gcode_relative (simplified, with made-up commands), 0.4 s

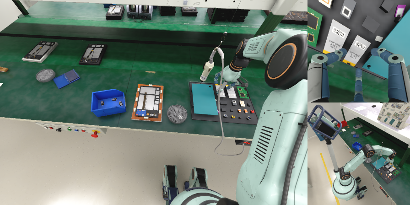R 555 -140 53, 1 0 -100, 0 100 0, 67, tips 0 -42 146, 36 21 147, -36 20 147. Base. Head 5 58. Camera 50 216 636, 53 5 -85, 9 -100 0

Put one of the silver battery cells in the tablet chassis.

G91 G1 X3.1 Y-1.0 Z-10.9 A0.0 B0.0 C0.0 S56.2
M100 (thumb) 0.0 3.1 -0.2
M100 (index) -4.4 -2.3 -0.3
M100 (middle) 5.0 -2.7 -0.6
